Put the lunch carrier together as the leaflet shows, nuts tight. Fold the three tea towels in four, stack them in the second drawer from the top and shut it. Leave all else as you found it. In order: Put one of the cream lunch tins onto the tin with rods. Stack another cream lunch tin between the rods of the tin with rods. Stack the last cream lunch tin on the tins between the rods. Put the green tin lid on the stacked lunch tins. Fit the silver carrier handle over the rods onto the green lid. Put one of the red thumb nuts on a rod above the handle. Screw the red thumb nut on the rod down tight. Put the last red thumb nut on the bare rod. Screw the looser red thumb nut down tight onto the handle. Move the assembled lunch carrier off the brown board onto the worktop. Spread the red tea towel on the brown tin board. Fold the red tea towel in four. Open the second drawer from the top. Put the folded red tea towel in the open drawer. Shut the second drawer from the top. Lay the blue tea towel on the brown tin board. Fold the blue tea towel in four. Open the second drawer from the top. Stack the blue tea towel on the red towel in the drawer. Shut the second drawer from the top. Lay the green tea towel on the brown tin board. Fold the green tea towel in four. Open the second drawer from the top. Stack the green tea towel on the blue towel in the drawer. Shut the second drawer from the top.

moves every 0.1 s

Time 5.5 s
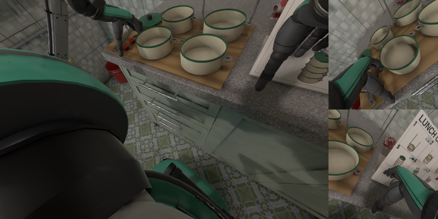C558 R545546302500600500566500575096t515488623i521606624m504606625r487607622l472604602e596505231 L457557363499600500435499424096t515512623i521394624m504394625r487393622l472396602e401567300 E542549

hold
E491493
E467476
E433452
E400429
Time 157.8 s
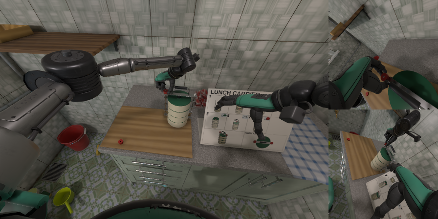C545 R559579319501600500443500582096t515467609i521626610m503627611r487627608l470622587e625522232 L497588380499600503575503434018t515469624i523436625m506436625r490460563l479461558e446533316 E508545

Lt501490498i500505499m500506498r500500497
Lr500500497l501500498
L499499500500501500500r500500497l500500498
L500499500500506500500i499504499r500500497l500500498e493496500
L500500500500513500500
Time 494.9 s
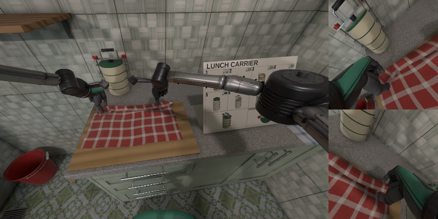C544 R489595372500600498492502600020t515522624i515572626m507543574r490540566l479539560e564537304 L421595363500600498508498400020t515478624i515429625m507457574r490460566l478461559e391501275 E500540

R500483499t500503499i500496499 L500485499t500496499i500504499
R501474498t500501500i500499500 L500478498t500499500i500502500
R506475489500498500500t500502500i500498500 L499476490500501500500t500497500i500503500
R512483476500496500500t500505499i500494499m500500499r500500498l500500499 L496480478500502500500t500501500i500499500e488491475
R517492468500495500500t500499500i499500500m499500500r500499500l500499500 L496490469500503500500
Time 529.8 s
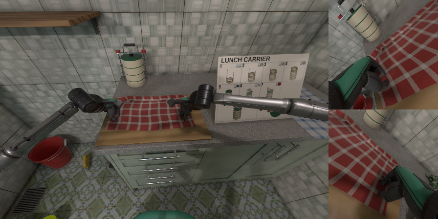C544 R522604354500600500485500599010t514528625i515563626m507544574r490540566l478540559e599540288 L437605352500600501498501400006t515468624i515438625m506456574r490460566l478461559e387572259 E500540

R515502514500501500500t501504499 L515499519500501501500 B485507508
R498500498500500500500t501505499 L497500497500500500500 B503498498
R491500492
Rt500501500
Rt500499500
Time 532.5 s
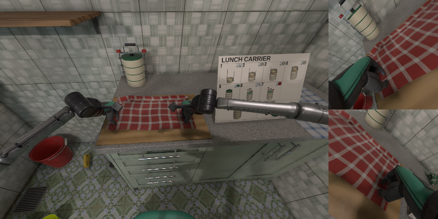C544 R522604348500600501485499599006t515533624i515564626m507544574r490540566l478540559e601540285 L438605347500600501498501400007t515469624i515438625m506456574r490460566l478461559e384571255 E500540

R501502490i500496499 L501500492
R501502491i500495499 L501499493
R501502492t500498501 L500499494
R501502494 L500500495
L500500497
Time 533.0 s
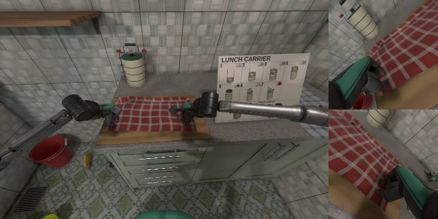C544 R523604345500600501485499599005t515533624i515562625m507544574r490540566l478540559e603540284 L438605343500600501498501400007t515469624i515438625m506456574r490460566l478461559e383570253 E500540

Ri500496499
R500502498
hold
Rt499496501
hold
Rt500498500i500498499 Lt500503500i500497500
Rt501504499i501495499m500499499r500500499 Lt500509500i500491500
R501501498t501508498i501492498m500500497r500500497l501500498 L500498500t500514500i499486500
Rt501512496i502488496 L500497500t500514500i499486500
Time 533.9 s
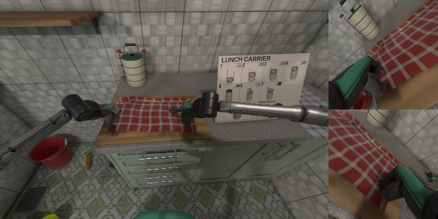C544 R523605344500600500485500599000t516537623i516558624m507544573r490540564l479540558e603540284 L438604343500600501498501400022t515479624i515427625m506456574r490460566l478461559e383570253 E500540

Rt501513496i502487496m500500497r500500497l501500497 L500496500t500510500
R500500500t501512496i502488496m500500497r500500497 L500495499i500496500
Ri502489496m500500497l500500498 L500494500
Rt501511496i502488495m500500497r500500497l500500498 L498496501500501500500
Rt501512496m500500497l500500498 L495499501500502500500
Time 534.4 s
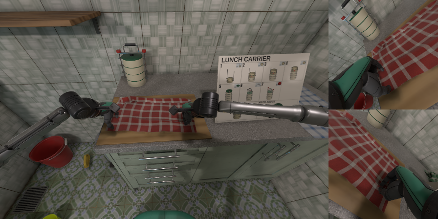C544 R522605344500600500485500599000t516540623i516555624m507544568r491540560l479540555e603540284 L437602343500600501497501400032t515486624i515421625m506456574r490460566l478461559e382569253 E500540

Rm500500497r500500497l500501498 L493501500500502500500
Rm500500497l500501498 L493501500501502500500
Rm500500497r499501498l500501498 L494500501501502500500
Ri502487495m500500497r499501498l500501498 L494501501500502500500
Rm500501498 L496503501
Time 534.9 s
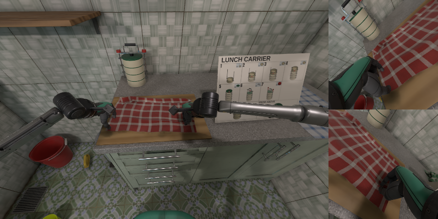C544 R522604344500600500485500599000t516540623i516556624m507544564r490541557l478541552e603540284 L434603344500600502493502400032t515486624i515421625m506456574r490460566l478461559e380567251 E500540

Rr500501499l500501499 L499505501
Rr500502499 L500505500
L500504500
L500503500
hold
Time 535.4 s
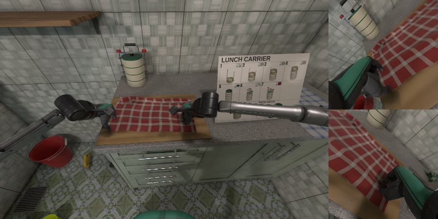C544 R522604344500600500485500599000t516540623i516555624m507545563r490543556l478542551e603540284 L433605344500600502493502400032t515486624i515421625m506456574r490460566l478461559e380567251 E500540

Rt501512495
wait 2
Lt500494500i500505500
hold
Li500505500
Li500505500
Lt501495500i500505500
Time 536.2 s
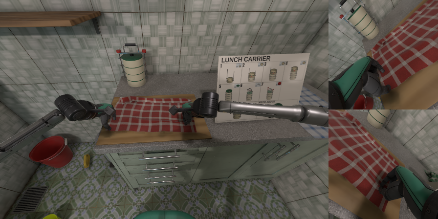C544 R522604344500600500485500599000t516540623i516555624m507545563r490543556l478542551e603540284 L433605344500600501493501400027t514484625i515428625m506456574r490460566l478461559e380567251 E500540

Li500505500
Li500505500
Lt501494500i500505500
Lt500493500i500505500
Lt500498500i500505500
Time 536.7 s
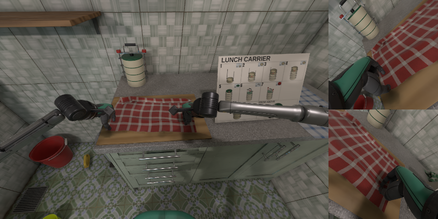C544 R522604344500600500485500599000t516540623i516555624m507545563r490543556l478542551e603540284 L433605344500600501493501400022t514483625i515435625m506456574r490460566l478461559e380567251 E500540

Li500505500
Li501505500
Li501505500
Li501505500
Li500505500
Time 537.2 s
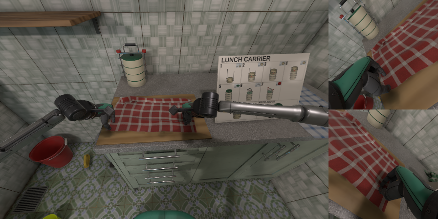C544 R522604344500600500485500599000t516540623i516555624m507545563r490543556l478542551e603540284 L433605344500600501493501400019t514483625i516442626m506456574r490460566l478461559e380567251 E500540

Li500505500
Li500506500
Li501506499
Li501506499
Lt501495499
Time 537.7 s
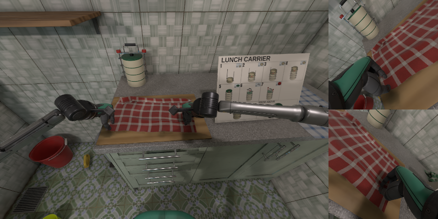C544 R522604344500600500485500599000t516540623i516555624m507545563r490543556l478542551e603540284 L433605344500600501493501400015t514483625i517450625m506456574r490460566l478461559e380567251 E500540

Lt501490499i501503499
Lt501493500i499500500
Lt500491500i500501500
Lt500496500i499499501
Lt501491499i501503499
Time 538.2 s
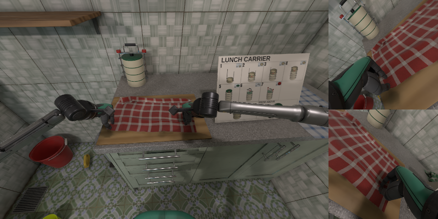C544 R522604344500600500485500599000t516540623i516555624m507545563r490543556l478542551e603540284 L433605344500600501493501400010t515479625i517451625m506456574r490460566l478461559e380567251 E500540

Lt500492499i500499500
Li500502499
Lt501490498i501504498m500501499r500500499l501500499
Lt500493499i500501500m500501500r500501500l501500500
Lt501490498i500502499m500500498r500500498l501500498
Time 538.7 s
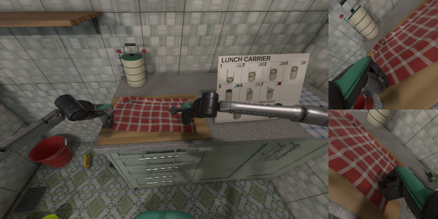C544 R522604344500600500485500599000t516540623i516555624m507545563r490543556l478542551e603540284 L433605344500600502493502400000t515471624i519459622m506457573r490460565l479461559e380567251 E500540

Lt501489498i501503499m500500497r500500497l500500497
Li501504498l501500497
Lm500500497r500500497l501500498
Lt501491498m500500497r500500497l501499498
Lt501491498m500500497l500500498
